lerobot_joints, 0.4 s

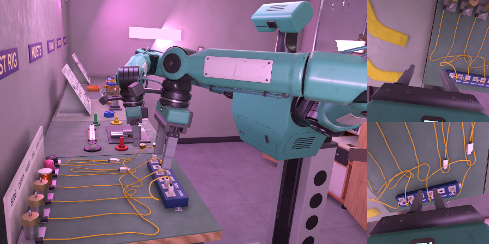R joints 102 28 -98 98 -74 85 -98, 558 -67 142, -10 6 -99, -23 -97 -4, 28. L joints 120 50 -109 106 -77 82 -133, 585 259 219, 15 -2 -99, -11 -99 1, 70. Torso joints 589. Base. Camera 811 877 480, -39 -88 -26, -92 39 6
{"right_j1.pos": 102.1, "right_j2.pos": 27.9, "right_j3.pos": -97.9, "right_j4.pos": 98.5, "right_j5.pos": -73.6, "right_j6.pos": 84.8, "right_j7.pos": -98.0, "right_grip.pos": 25, "left_j1.pos": 119.8, "left_j2.pos": 50.3, "left_j3.pos": -109.3, "left_j4.pos": 106.3, "left_j5.pos": -77.5, "left_j6.pos": 82.4, "left_j7.pos": -133.2, "left_grip.pos": 64, "t1.pos": 588.8, "forward.pos": 0.0, "left.pos": 0.0, "turn_left.pos": 0.0}

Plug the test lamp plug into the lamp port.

{"right_j1.pos": 96.1, "right_j2.pos": 29.6, "right_j3.pos": -96.6, "right_j4.pos": 84.1, "right_j5.pos": -62.4, "right_j6.pos": 93.8, "right_j7.pos": -111.1, "right_grip.pos": 25, "left_j1.pos": 119.9, "left_j2.pos": 50.3, "left_j3.pos": -109.3, "left_j4.pos": 106.3, "left_j5.pos": -77.5, "left_j6.pos": 82.4, "left_j7.pos": -133.2, "left_grip.pos": 64, "t1.pos": 588.7, "forward.pos": -0.1, "left.pos": 0.1, "turn_left.pos": 0.0}
